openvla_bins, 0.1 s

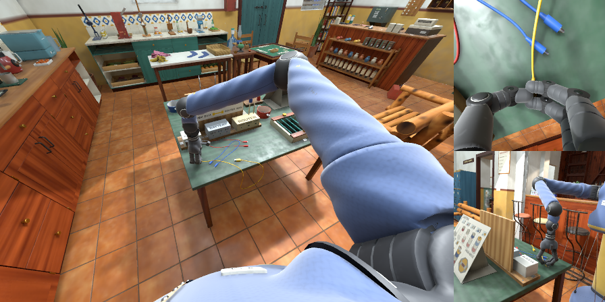R -174 53 924, 1 68 73, -11 73 -67, 0, tips 0 -6 155, 15 3 157, -15 3 157. Base. Camera 713, 0 -69 -72

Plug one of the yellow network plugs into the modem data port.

128 128 128 122 127 129 17 128 125 129 128 131 128 128 131 129 128 128 128
